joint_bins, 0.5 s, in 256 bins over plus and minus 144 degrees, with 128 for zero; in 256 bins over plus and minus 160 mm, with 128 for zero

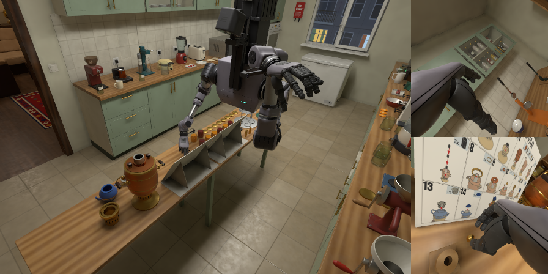R joints -49 35 105 72 -29 -69, 127 -354 49, 1 0 -100, 71 70 1, 28, tips 15 25 124, 22 69 125, 5 69 125, -11 40 66, -27 38 60. L joints 72 17 118 137 110 164, 511 433 867, 27 67 -69, -50 -51 -69, 96, tips 15 12 123, 26 -105 124, 5 -106 125, -16 -106 122, -40 -102 103. Torso joints 609. Base. Camera 1112 594 1117, -66 -51 -55, -63 77 4

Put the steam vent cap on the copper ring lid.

131 126 123 131 126 123 76 128 128 128 128 128 128 128 128 128 128 128 128 128 128 128 128 128 128 128 128 128 255 128 128 128 128 128 128 128 128 128 128 128 128 128 128 128 128 128 128 128
